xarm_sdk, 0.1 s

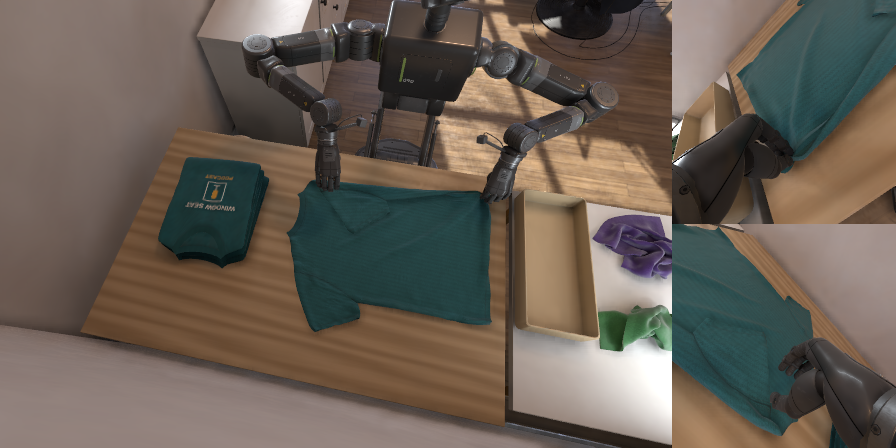R 476 -219 111, 0 0 -100, 97 24 0, 35, tips 15 22 124, 21 71 125, 4 72 125, -13 72 122, -28 74 109. L 384 285 32, -8 1 -100, -99 12 8, 0, tips 14 -42 124, 21 -55 127, 4 -54 126, -13 -47 121, -28 -49 109. Base. Camera 1037 -83 1070, -39 -9 -92, -21 98 -1
right.set_servo_cartesian([476.0, -218.7, 111.1, 179.9, 0.1, 104.1])
right.set_gripper_position(306)
right.move_thumb(14.9, 22.0, 124.1)
right.move_index(20.7, 71.5, 125.2)
right.move_middle(3.8, 71.6, 125.4)
right.move_ring(-12.6, 71.5, 121.6)
right.move_little(-27.7, 73.9, 109.1)
left.set_servo_cartesian([383.6, 284.7, 32.4, 175.4, 0.3, -96.7])
left.set_gripper_position(0)
left.move_thumb(14.5, -42.5, 124.3)
left.move_index(21.0, -55.3, 126.6)
left.move_middle(4.3, -54.4, 126.0)
left.move_ring(-12.6, -46.7, 121.3)
left.move_little(-27.7, -48.6, 108.8)
base.move(0.0, 0.0, 0.0)

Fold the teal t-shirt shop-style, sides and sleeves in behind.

right.set_servo_cartesian([478.4, -209.4, 113.2, 179.9, 0.0, 104.6])
right.set_gripper_position(309)
right.move_thumb(15.3, 21.4, 124.3)
right.move_index(20.6, 71.3, 125.2)
right.move_ring(-12.5, 71.6, 121.5)
right.move_little(-27.6, 74.0, 109.0)
left.set_servo_cartesian([383.7, 284.9, 32.3, 175.4, 0.3, -96.7])
left.set_gripper_position(1)
left.move_thumb(20.0, -78.6, 104.1)
left.move_index(19.4, -32.2, 115.6)
left.move_middle(4.9, -43.1, 120.3)
left.move_ring(-12.6, -46.7, 121.4)
